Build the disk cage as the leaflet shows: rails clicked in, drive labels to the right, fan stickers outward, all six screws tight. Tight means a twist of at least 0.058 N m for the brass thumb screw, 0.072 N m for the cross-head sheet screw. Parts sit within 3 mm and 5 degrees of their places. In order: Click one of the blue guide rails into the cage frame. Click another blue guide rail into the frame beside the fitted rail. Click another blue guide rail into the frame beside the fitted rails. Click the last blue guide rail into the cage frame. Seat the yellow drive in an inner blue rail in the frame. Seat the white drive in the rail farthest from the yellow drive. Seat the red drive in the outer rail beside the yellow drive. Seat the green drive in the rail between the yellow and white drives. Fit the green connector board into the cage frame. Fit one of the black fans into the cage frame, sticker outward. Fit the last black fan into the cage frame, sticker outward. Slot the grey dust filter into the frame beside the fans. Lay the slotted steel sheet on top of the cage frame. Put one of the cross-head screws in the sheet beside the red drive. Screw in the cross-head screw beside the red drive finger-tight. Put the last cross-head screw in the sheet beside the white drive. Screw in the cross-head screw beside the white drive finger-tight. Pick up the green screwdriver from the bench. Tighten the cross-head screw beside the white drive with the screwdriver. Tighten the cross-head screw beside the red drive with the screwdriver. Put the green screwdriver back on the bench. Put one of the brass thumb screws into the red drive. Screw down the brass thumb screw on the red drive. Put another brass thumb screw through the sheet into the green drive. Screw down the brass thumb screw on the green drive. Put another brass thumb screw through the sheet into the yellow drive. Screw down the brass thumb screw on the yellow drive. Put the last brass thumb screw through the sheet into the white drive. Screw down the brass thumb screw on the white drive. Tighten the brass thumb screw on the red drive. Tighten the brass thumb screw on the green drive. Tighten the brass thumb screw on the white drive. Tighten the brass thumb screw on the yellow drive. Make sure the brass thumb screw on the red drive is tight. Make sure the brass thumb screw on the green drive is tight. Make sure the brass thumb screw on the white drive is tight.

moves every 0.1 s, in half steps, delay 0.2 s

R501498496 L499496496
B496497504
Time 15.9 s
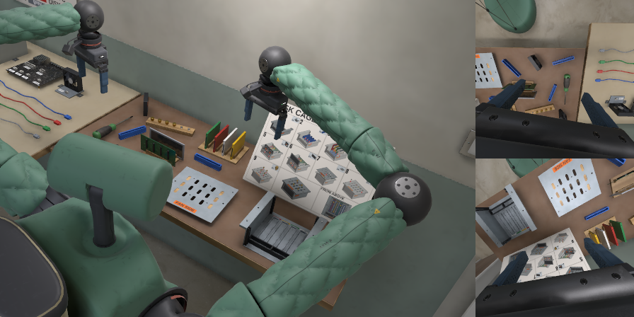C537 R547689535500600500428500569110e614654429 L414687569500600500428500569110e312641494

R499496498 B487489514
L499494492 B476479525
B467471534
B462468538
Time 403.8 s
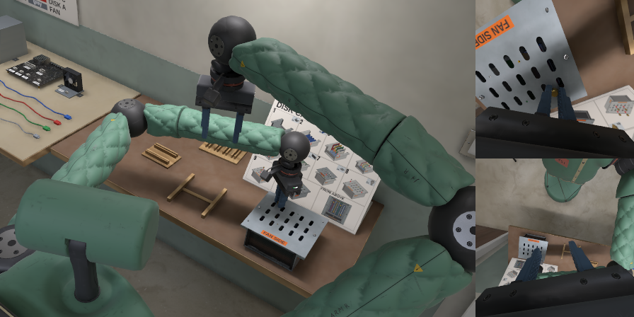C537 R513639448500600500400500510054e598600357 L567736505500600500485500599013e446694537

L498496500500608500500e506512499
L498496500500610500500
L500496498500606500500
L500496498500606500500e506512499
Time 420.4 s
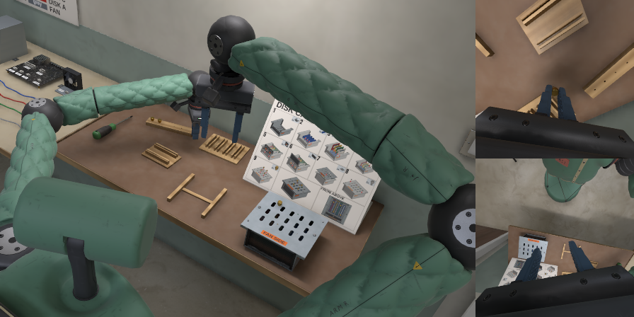C537 R512639448500600500400500510054e598602356 L501741583499600500467499594013e386702540

L586484402500456500500e576496511
L590482401500456500500e578500508
L588480402500456498500e582492506
Re504510512 L588482402500456500500
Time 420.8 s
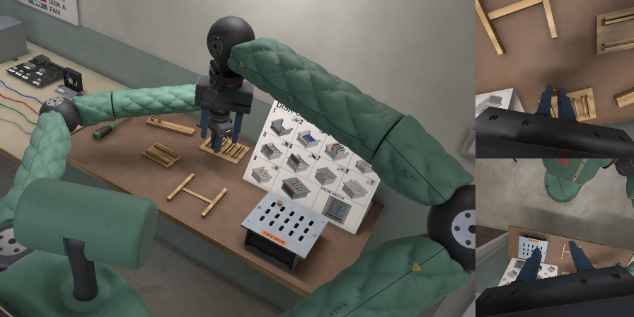C537 R513639448501600500400501510054e598601356 L521737562500600500438500578013e400700542

L587478404500456500500
L588480400500454498500
L586486402500456500500
L588480402500456500500
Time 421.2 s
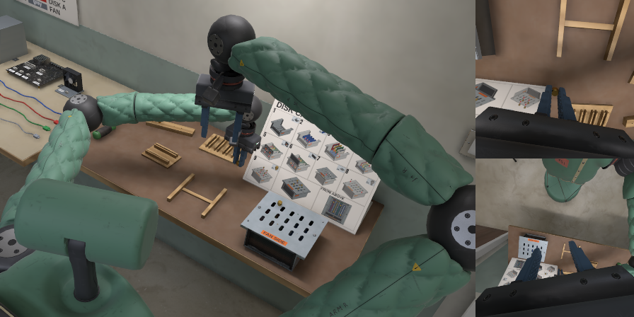C537 R513639448500600500400501510054e597601357 L540734541500600500415500553013e418697542

L589480404500456498500e603488484
Re505506509 L586482402500456498500
L586480402500456500500
L587480404500456500500
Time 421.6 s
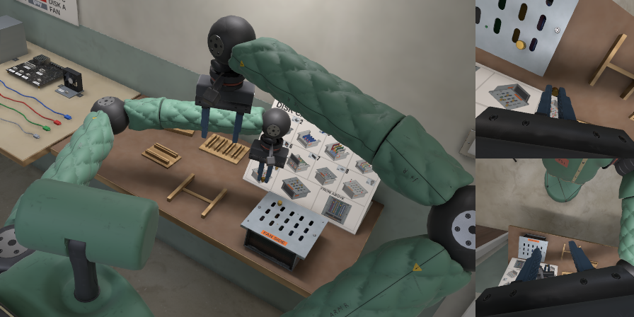C537 R513639448500600500400500510054e597602356 L560731520500600500402500522013e439694539

L578496411500458498500
L566502425500464498500
L536516456500480498500
L511528482
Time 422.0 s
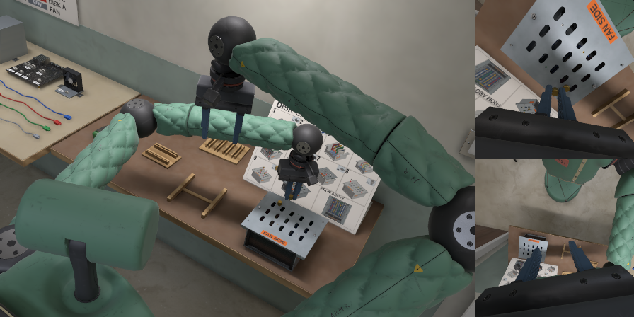C537 R513639447500600500400500510054e597601357 L578729500500600500401500489013e460691533

L498520498
hold
L496496501500500500500
L498496498
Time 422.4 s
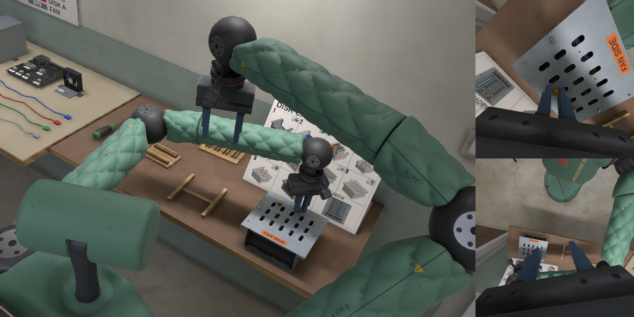C537 R513639448500600500400500510054e597601357 L582733496500600500401500483013e462694532

hold
hold
hold
hold
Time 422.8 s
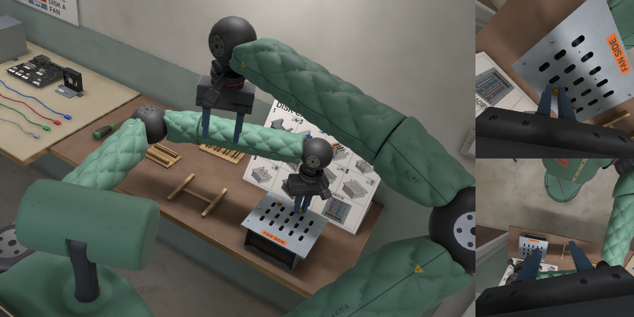C537 R513639447500600500400500510054e597601356 L582733496500600500401500483013e462694532

hold
L496498501
L494498501
L494498501
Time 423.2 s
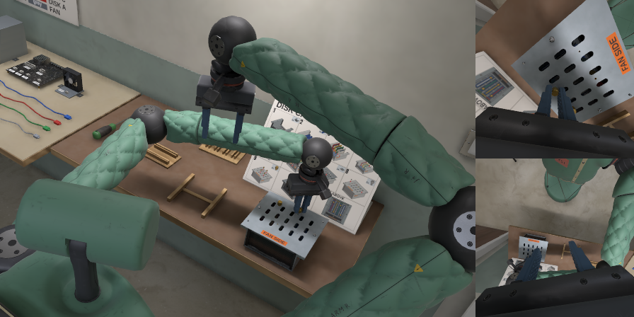C537 R513639447500600500400500510054e597601357 L581733496500600500401500483013e462694532

L496496501
hold
hold
L498500498
hold
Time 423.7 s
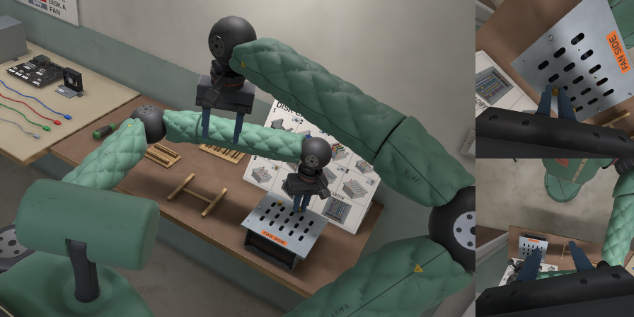C537 R513639447500600500400500510054e597601356 L581733497500600500401500483013e461694533

L498500498
hold
hold
hold
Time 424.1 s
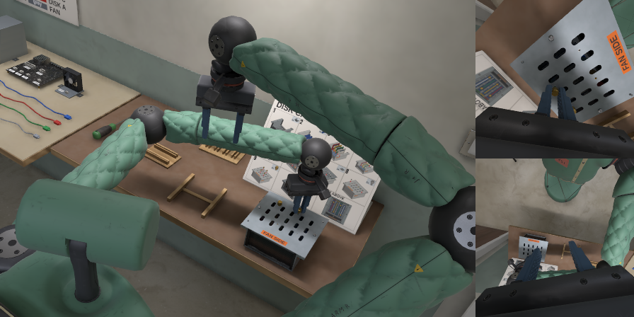C537 R513639447500600500400500510054e597601356 L581734497500600500401500483013e461694533

hold
L496500499
L496502499
L498502500
L498500500
L498500498
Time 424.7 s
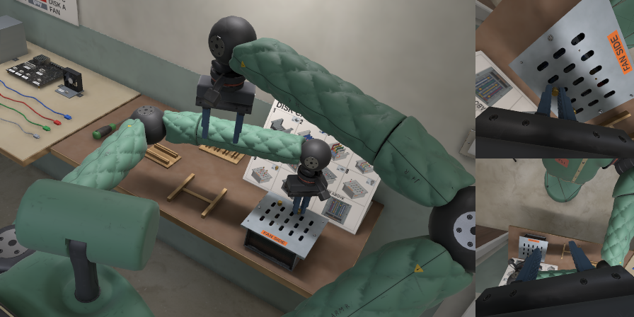C537 R513639447500600500400500510054e597601356 L581735497500600500401500483013e461695533

L496500499
hold
L498498498
hold
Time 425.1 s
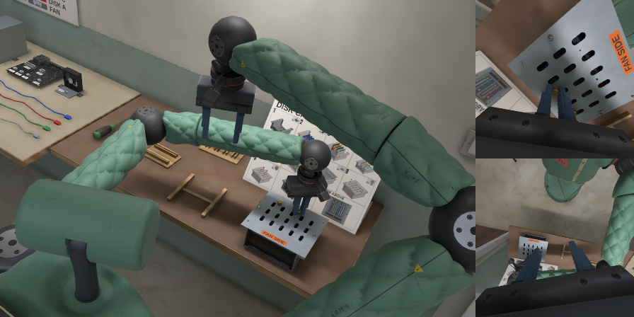C537 R513639447500600500400500510054e597601356 L581735497500600500401500483013e461695533

hold
L498498498
L498500498
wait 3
L498500498500546500500e502508500
L498500498500592500500
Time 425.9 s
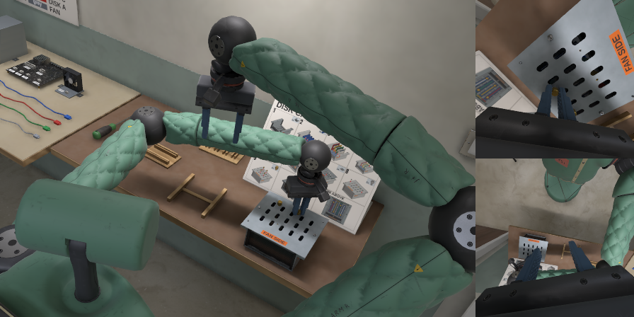C537 R513639447500600500400500510054e597601356 L581735497500600500401500483013e461695533

L498500498500608500500e504514499
L498500498498610500500
L498500498498610500500e504516499
L498500498500610500500
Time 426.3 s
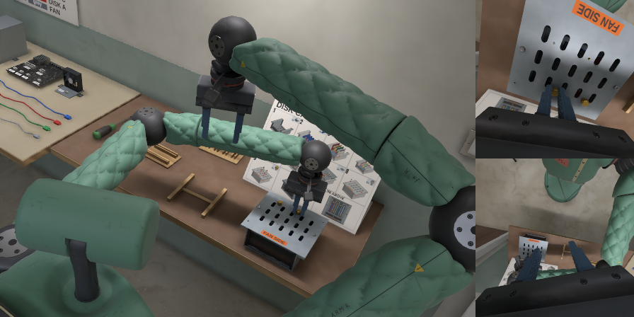C537 R513639447500600500400500510054e598601357 L581736497500600500417500556013e462696533

L498500498500610500500e504514499
Re503510510 L498500498500610500500
L496500499500610500500e502512500
Re504510512 L496500499500608500500
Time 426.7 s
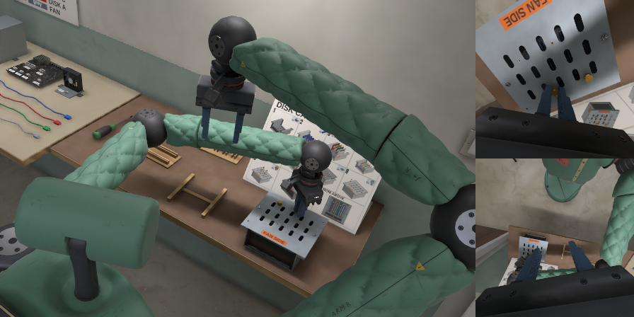C537 R513639447500600500400500510054e598600356 L581736496500600500486500599013e462698532

L496500499500608500500e502510500
L496498499500608500500
L496500499500606500500
L496500499500608500500e508506497
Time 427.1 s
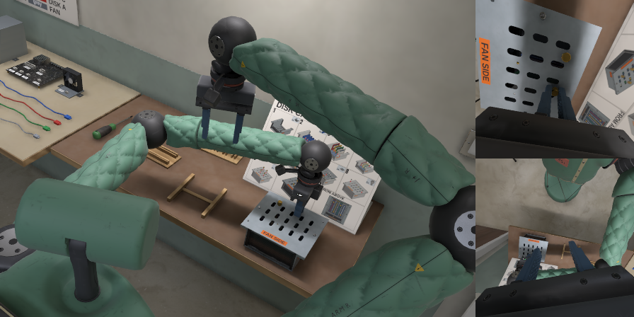C537 R513639447500600500400500510054e598600357 L581736496500600500564500577013e462699533

L496500501500610500500
L496498501500610500500
L498498500502606500500e504510499
L498500500502608500500
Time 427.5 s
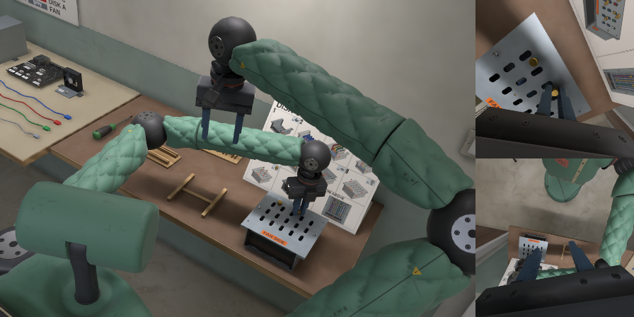C537 R513639447500600500400500510054e597602356 L581736496500600500600500504013e462700533

L496500501500610500500e502508500
L496498501500608500500
L498498500502608500500
L498498500502610500500e504506497
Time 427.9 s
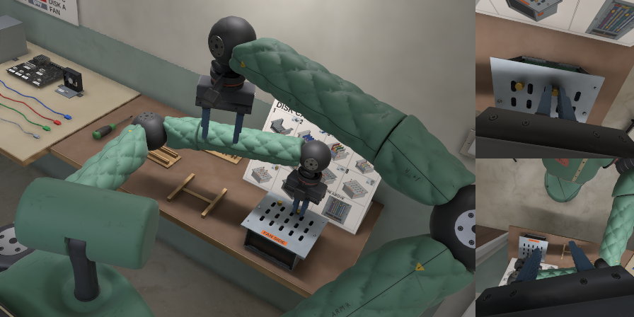C537 R513639447500600500400500510054e598600357 L581736496500600500571500429013e462700533

Re503512510 L498498500500606500500
L496498501500566498500
L496500501500522498500
L498498500500504500500
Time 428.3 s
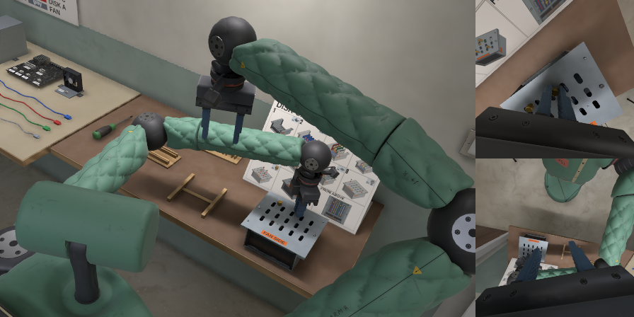C537 R513639447500600500400500510054e597601357 L581736496500600500508500400013e462700533

hold
L498498498500498500510
L498498500500498500507
hold
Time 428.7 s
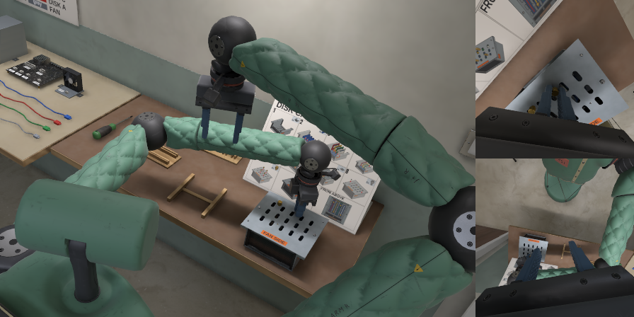C537 R513639447500600500400500510054e597601357 L581736496500600500506500400013e462700533

L496496499
L496496499500494498500
L498496498500458498500
L498496498500416500500
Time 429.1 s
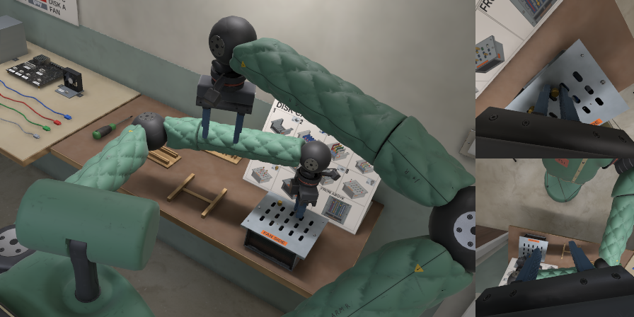C537 R513639447500600500400500510054e597601357 L581736497500600500508500400020e462700533

L498496498500398500500
L498496498500392500500e506498497
Re505506509 L498496498500392500500
L498494498500392500500
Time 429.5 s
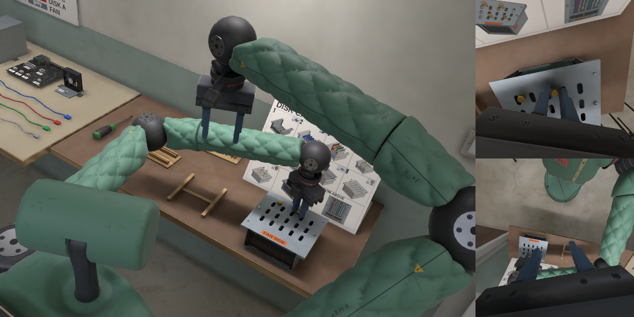C537 R513639447500600500400500510054e597602356 L581736496500600500572500430020e462700533

L498494498500390500500
L496502499500394500500
L498498500500392500500
L498498500500392500500
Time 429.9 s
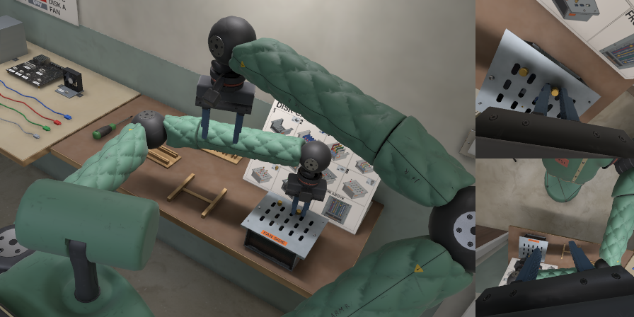C537 R513639447500600500400500510054e597601356 L581736496500600500600500506020e462699533

L498496498500392500500e508498497
L498496498500390500500
L498496500500390500500
L498496500500394500500e502504500
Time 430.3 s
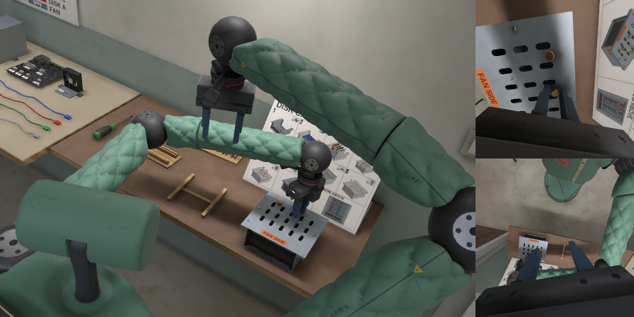C537 R513639447500600500400500510054e597602356 L581736496500600500562500578020e462698532

L498496500500392500500
L498496500500394500500e500502500
L496498499500392500500
L496496501500390500500e498500500
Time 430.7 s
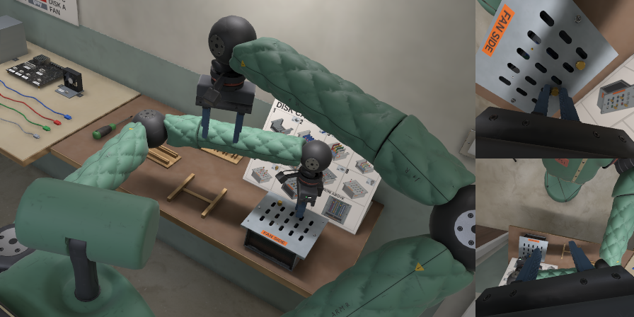C537 R513639447500600500400500510054e598600357 L581736496499600500486500599020e462698532

L498498500500394498500
L498496500500392500500e500500500
L498496498500390500500
L498496498500392500500e504494497
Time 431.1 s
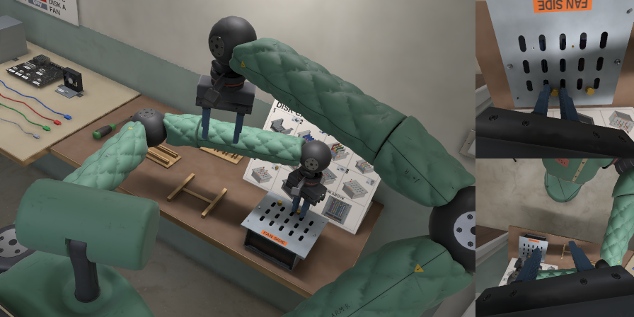C537 R513639447500600500400500510054e597600357 L581736497500600500417500556020e462696533

L496498499500394500500
L496494501500392500500
L498494500500392498500
L498498498500396498500e502498500
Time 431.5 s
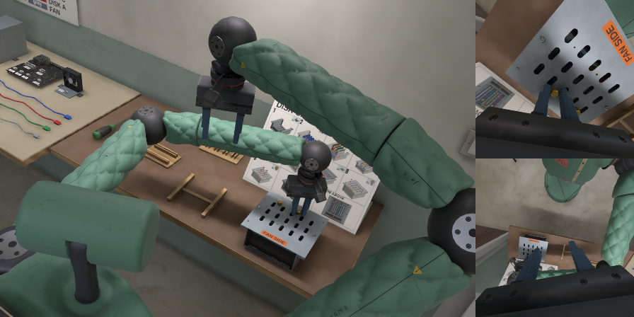C537 R513639447500600500400500510054e597602356 L581735497500600500403500477020e461695532

L496498499500434500500
hold
hold
L498496500500500500500
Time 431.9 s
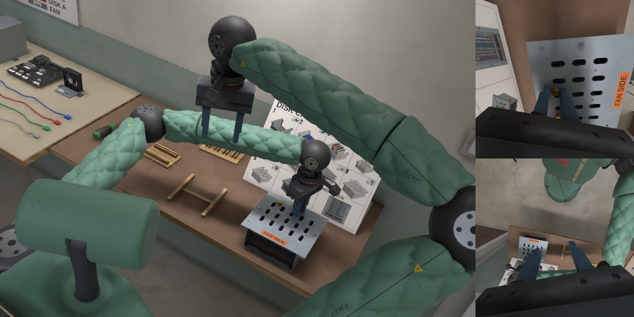C537 R513639447500600500400500510054e597601356 L581736497500600500426500432020e461693533

hold
L498496498500500500480
hold
hold
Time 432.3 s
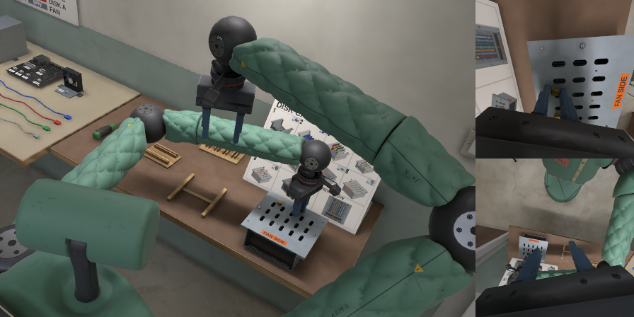C537 R513639447500600500400500510054e597601356 L581736497500600500427500432020e461693533

hold
L498498500500506500500
L498498500500542500500
L498498500500584498500
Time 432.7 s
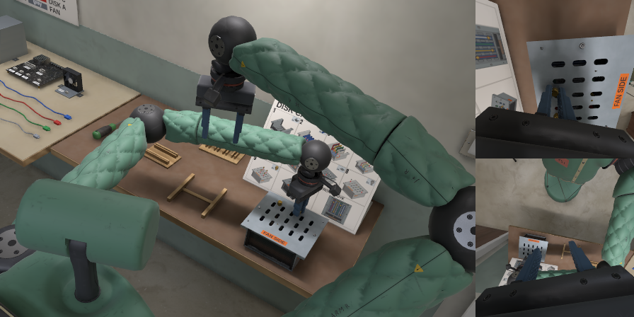C537 R513639447500600500400500510054e597601356 L581735497500600500425500433013e461693532

L498498500500602498500e504512499
L498498498500608500500
L498498498502610500500
L498498498500608500500e504514499
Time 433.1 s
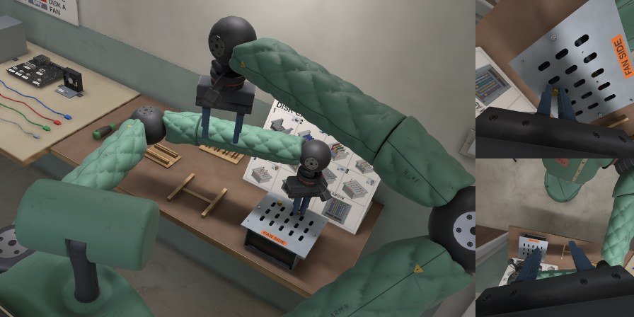C537 R513639447500600500400500510054e597601356 L581736497500600500400500500013e461695533

L498498498500606500500
L498498498500606500500
L498498498500606500500e502512500
L498498498500610500500
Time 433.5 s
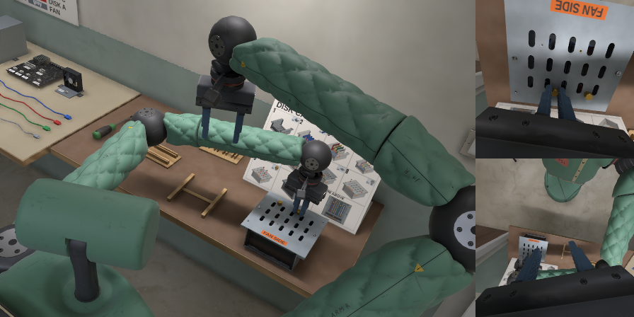C537 R513639447500600500400500510054e597601356 L581736496500600500432500573013e462697532

L498498498500608500500
L498498498500606500500e502512500
L496498499498606500500
L496498499500608500500e500510500
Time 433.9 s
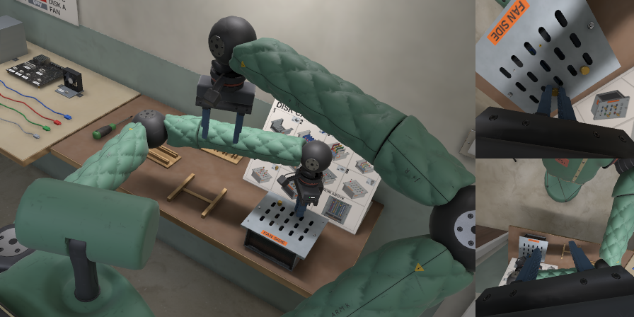C537 R513639447500600500400500510054e598600357 L581736496499600500509500600013e462698532

L498496498500608498500
L498496500500610500500e502510500
Re506506511 L496498501500608500500
L496498499500610500500e500510500
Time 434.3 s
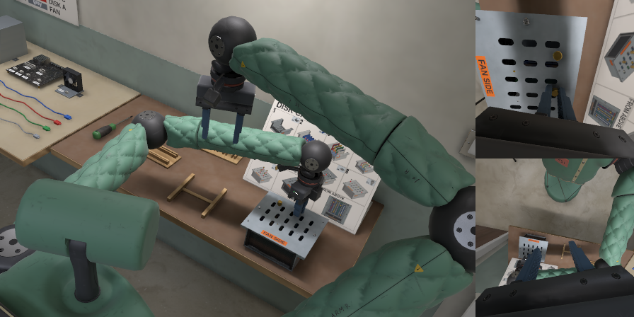C537 R513639447500600500400500510054e598600357 L581735496499600500579500561013e462699532

L496496499500610500500
L498496498500610500500e504506497
Re503510510 L498496498500608500500
L496496501500610500500
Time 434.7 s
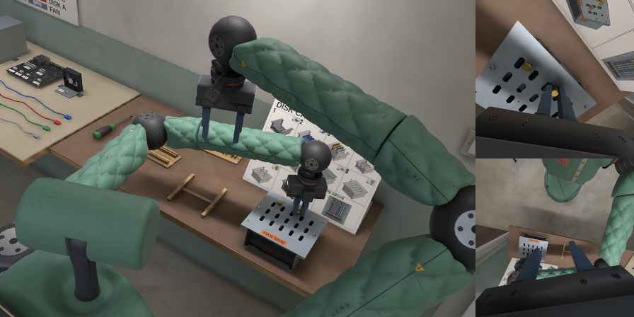C537 R513639447500600500400500510054e597602357 L581736496500600500598500483013e462700532

L496498501500608498500
L496498499500606500500
L498496498500608500500e508506497
Re506506511 L498496500500604500500
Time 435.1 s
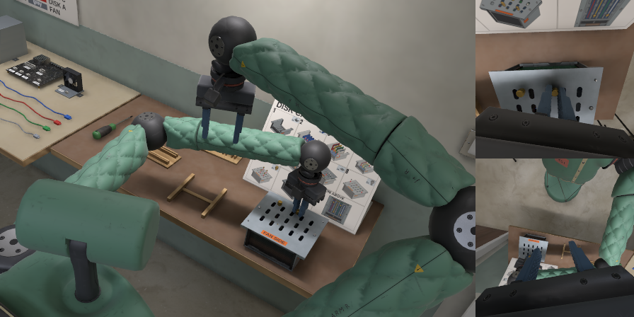C537 R513639447500600500400500510054e597601356 L581736496500600500553500415013e462701533

L496496501500566500500
hold
L498498498500504500500
hold
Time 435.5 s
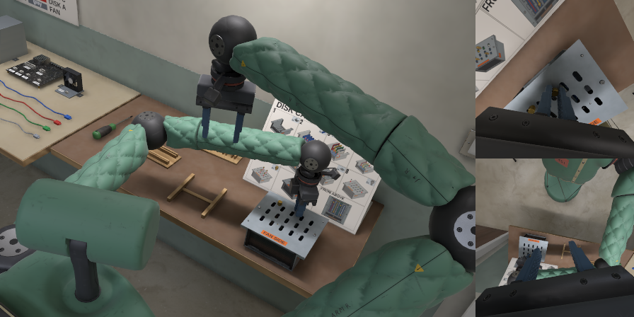C537 R513639447500600500400500510054e597601356 L581736496500600500506500400013e462700533

hold
L496496499500500500510
L496496501500500500507
hold
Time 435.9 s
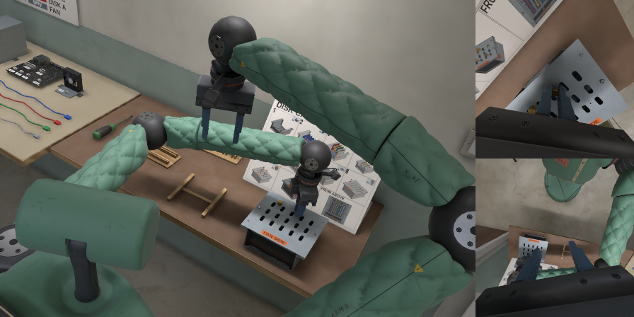C537 R513639447500600500400500510054e597601356 L581736496500600500505500400013e462700533

hold
L498498498500494498500
L498498498500458498500
L498496498500416500500
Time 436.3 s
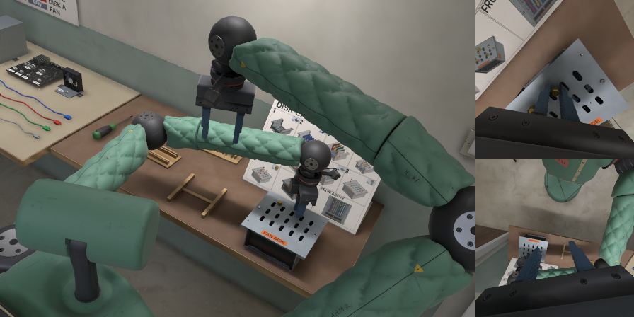C537 R513639447500600500400500510054e597601356 L581736497500600500507500400020e462700533

L498496498500394500500e508496497
L498496498500390500500e500462498
L498496498500392500500e498462498
L498494498500394500500
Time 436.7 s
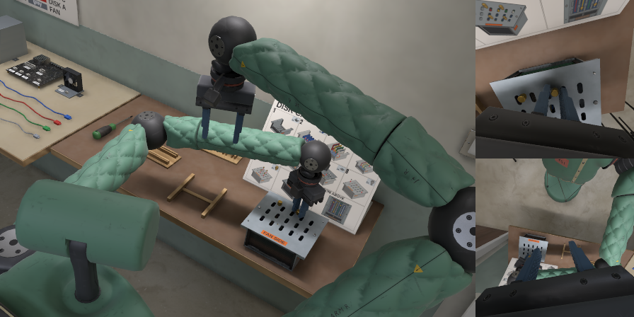C537 R513639447500600500400500510054e597601356 L581736496500600500572500430020e461696533

L498500498500392500500e506498497
L498498500500390500500
L498496500500392500500
L498496498500390500500e502498500
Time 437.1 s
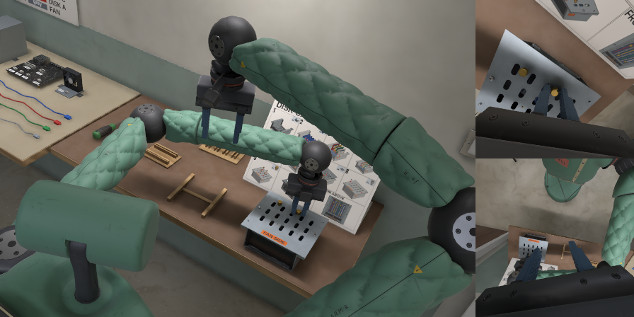C537 R513639447500600500400500510054e597602356 L581736496500600500600500505020e461693532

L498496498500392500500
L498496498500392500500e506492497
L498498498500392500500
L498496500500394500500
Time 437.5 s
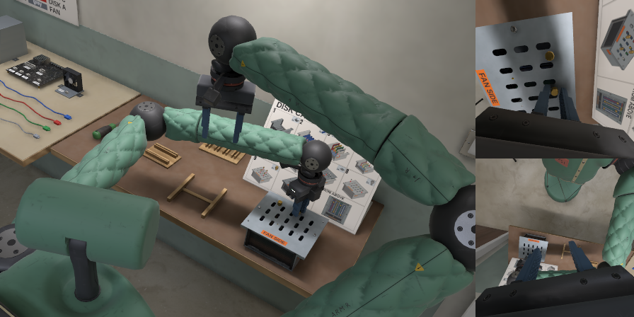C537 R513639447500600500400500510054e597601357 L581736496500600500563500578020e461690532

L496498501500392500500e504494497
L496498501500392500500
L498494500500392498500
L498496500500392500500e506494497
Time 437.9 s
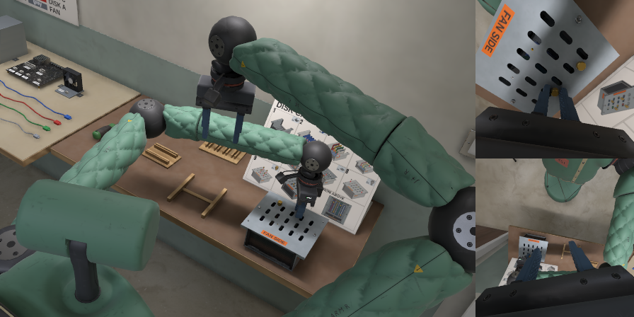C537 R513639447500600500400500510054e597601356 L581736496499600500486500599020e461688532

L498498498500394500500
L498496498500394500500e504490497
L496496501500392500500
L496496501500394498500
